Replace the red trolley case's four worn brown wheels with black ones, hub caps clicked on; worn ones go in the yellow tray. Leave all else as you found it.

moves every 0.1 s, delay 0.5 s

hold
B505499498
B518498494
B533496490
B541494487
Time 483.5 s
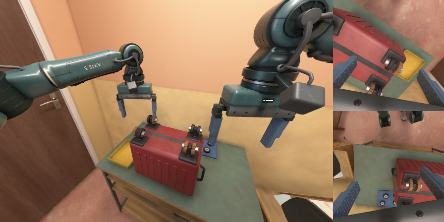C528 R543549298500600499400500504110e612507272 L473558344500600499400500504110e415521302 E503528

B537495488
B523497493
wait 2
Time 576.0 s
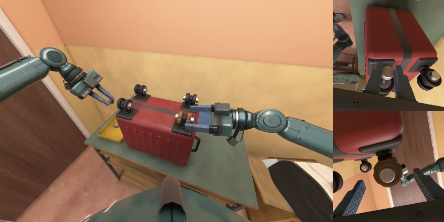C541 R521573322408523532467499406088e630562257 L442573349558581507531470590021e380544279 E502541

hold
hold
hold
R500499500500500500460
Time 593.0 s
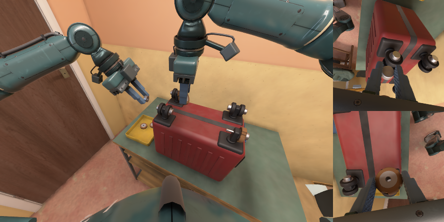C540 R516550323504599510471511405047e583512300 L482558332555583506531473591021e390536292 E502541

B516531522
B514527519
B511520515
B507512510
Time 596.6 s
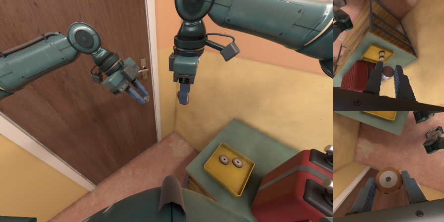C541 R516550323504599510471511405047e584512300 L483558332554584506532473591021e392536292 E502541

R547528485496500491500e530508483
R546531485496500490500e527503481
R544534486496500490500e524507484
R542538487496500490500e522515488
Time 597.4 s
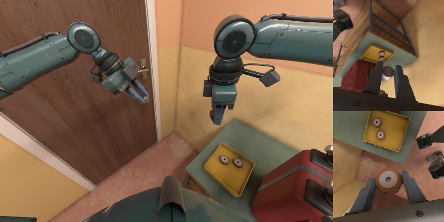C541 R549569313523597502473509404047e607515288 L483558332555584506532473591021e392536292 E502541

R529547492495500490500
R526549493495500490500
R523550494496500490500
R520551494496500490500
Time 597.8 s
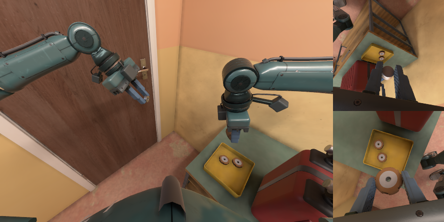C541 R564586308537593496474506404047e614523285 L483558332554584506532473591021e392536292 E502541

R517552495496500490500
R515552497496500491500
R512552498497500492500
R509549498497500494500
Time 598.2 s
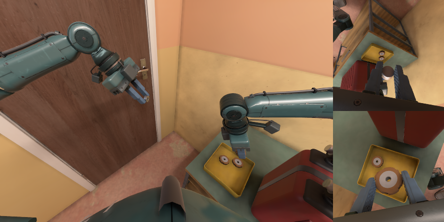C541 R574604305548587490474503403047e614533286 L483558332554584506532473591021e392536292 E502541

R505544498498500496500
R503534499
R501523500
R500511500
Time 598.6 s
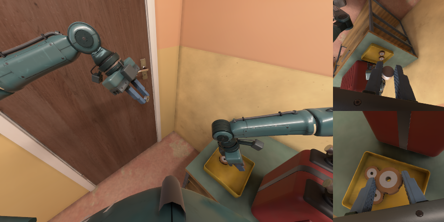C541 R582628303561578485475501403047e609546292 L483558332554584506532473591021e392536292 E502541

R500504500
hold
hold
R500500500500500500515
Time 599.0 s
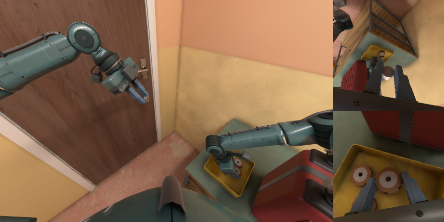C541 R584642303564575483474500403047e604555294 L483558332554584506532473591021e392535292 E502541

R500499500
hold
hold
R498494502
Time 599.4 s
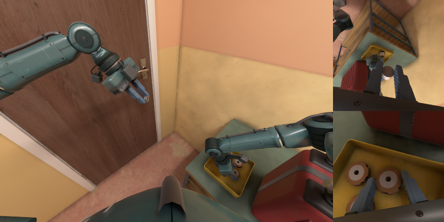C541 R584644303564575483475500403047e604555294 L483558332554584506532473591021e392536292 E502541

R495484505
R488473511
R481465517e492481509
R475460523500497501500e487477512
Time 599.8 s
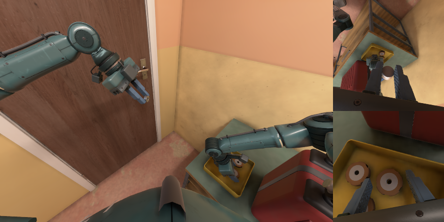C541 R584644303564575483475500403062e604555294 L483558332554584506532473591021e392536292 E502541

R472459527500492503500
R470460529500489504500
R469461530500487503500
R468462531499486503500
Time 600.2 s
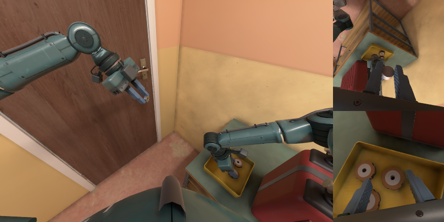C541 R579634307564575483475500403062e603550296 L483558332554584506532473591021e392536292 E502541

R468462532500486503500e478476510
R468462532500485504500e474467509
R468462533500484503500e474468507
R468463533500483503500e476474505
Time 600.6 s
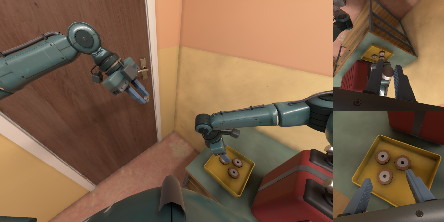C541 R565615320562578494491499400062e596541300 L483558332554584506532473591021e392536292 E502541

R467463532501483503500
R467462532501483502500
R467463532501483502500
R468463533502483501500
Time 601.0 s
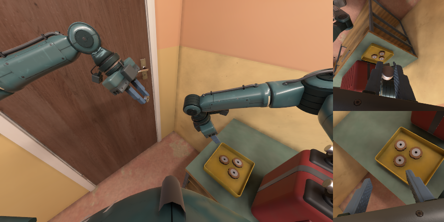C541 R552600334558581506513498401062e587529304 L483558332554584506532473591021e392535292 E502541

R468462533502482501500
R468462532502482500500
R468461532502482499500
R468461532503482499500e472485498
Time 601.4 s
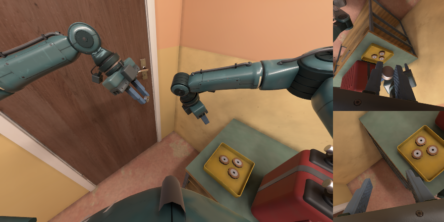C541 R538584347552583521537500407062e577522305 L483558332554584506532473591021e392536292 E502541

R468460532503482499500e471484496
R469460531503482498500
R469459531503482498500
R470457531504483497500
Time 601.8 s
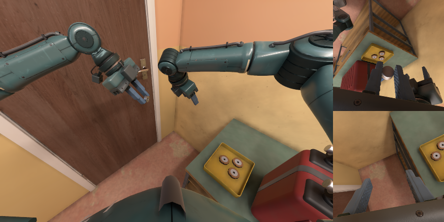C541 R527570359546582533556502417062e567516305 L483558332554584506532473591021e392536292 E502541

R473456529504483497500
R480454524505483496500
R490452516505482496500
R502461505505485496500
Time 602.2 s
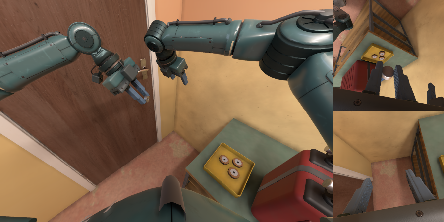C541 R512551374536580548578503437062e554511304 L483558332554584506532473591021e392536292 E502541

R513477495504489497500
R514491491502493498500
hold
hold
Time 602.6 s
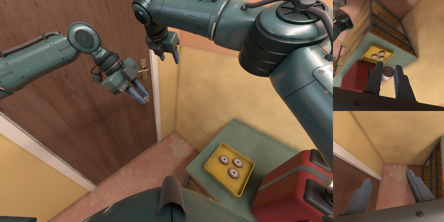C541 R505532382527575561591502458062e545508301 L483558332554584506532473591021e392536292 E502541

hold
R501501500
hold
hold
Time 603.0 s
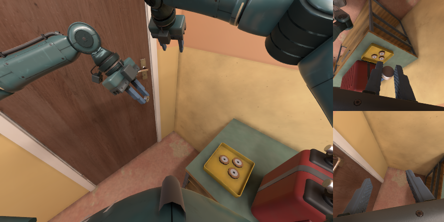C541 R509528380523572565594501466062e554503300 L482558332554584506532473591021e391536292 E502541

hold
hold
hold
hold
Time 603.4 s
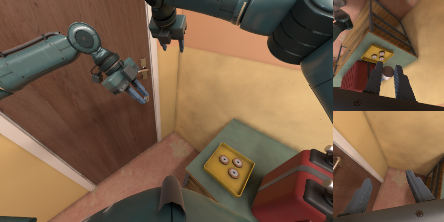C541 R509528380524573565594501465062e555503300 L483558332554584506532473591021e392536292 E502541

B498498498
B491492493
R501499499 B482483486
B474476479
B469471474
B468470473
B470471475
B474476479
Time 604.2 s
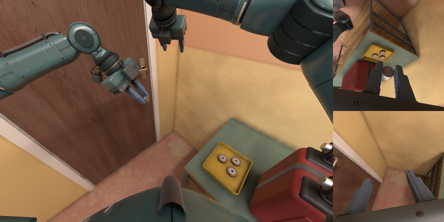C541 R509529380524573564594500465062e555503299 L483558332555584505532473591021e392536292 E502541

B482483485
B491492492
B496495495
B494491493
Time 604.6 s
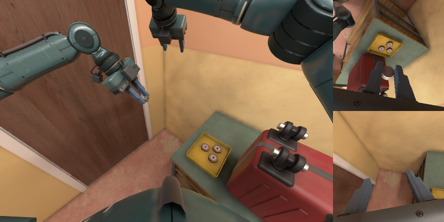C540 R509528380523572565594501465062e553503302 L482558332554584506532473591021e390536293 E502541

B488483487
B481475481
B477470477
B476468476
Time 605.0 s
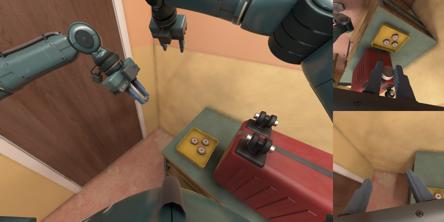C541 R509528380523573565594501465062e555503300 L483558332554584506532473591021e392536292 E502541

B477468477
B479471479
B482477482
B488484488
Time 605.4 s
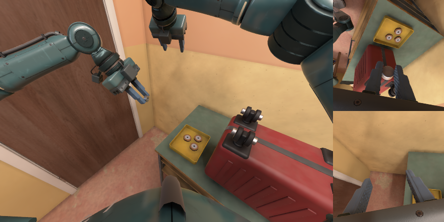C541 R509528380524573565594500465062e555503300 L483558332555584506532473591021e392536292 E502541

B494492494
B497495497
B495492493
B491483488
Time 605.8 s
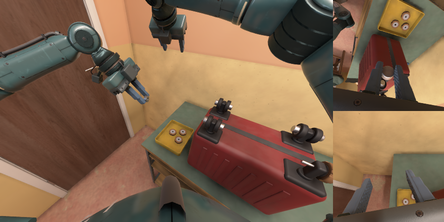C540 R509528380523573565594501465062e554503300 L482558332554584506532473591021e391536292 E502541

B486475482
B483470479
B481468477
B481468478
